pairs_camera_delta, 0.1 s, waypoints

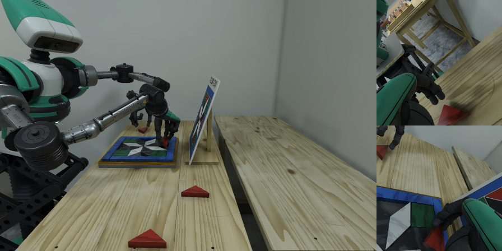R -94 49 916, -8 93 36, 47 -28 83, 36, tips 15 23 124, 24 72 125, 6 75 125, -10 42 56, -22 42 51. L -226 -7 1180, 0 96 28, 100 3 -8, 42, tips 15 -19 124, 24 -76 125, 6 -75 126, -10 -40 66, -21 -39 60. Base. Camera 1155, 0 -96 -27

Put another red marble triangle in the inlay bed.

R: position x=-1 y=+4 z=-1 rotation rx=+0.1 ry=+0.4 rz=-0.2 grip=-14 thumb thumb_x=+1 thumb_y=+12 thumb_z=-3 index index_x=-1 index_y=-5 index_z=-1 middle middle_x=+1 middle_y=-8 middle_z=-2 ring ring_x=+0 ring_y=+0 ring_z=+0 little little_x=+1 little_y=+0 little_z=+0 | L: position x=+0 y=+16 z=+5 rotation rx=+0.0 ry=-0.7 rz=+0.1 grip=-1 thumb thumb_x=+0 thumb_y=+0 thumb_z=+0 index index_x=+0 index_y=+0 index_z=+0 middle middle_x=+0 middle_y=+0 middle_z=+0 ring ring_x=+0 ring_y=+0 ring_z=+0 little little_x=+0 little_y=+0 little_z=+0 | base forward=+0 left=-1 turn_left=+0.0
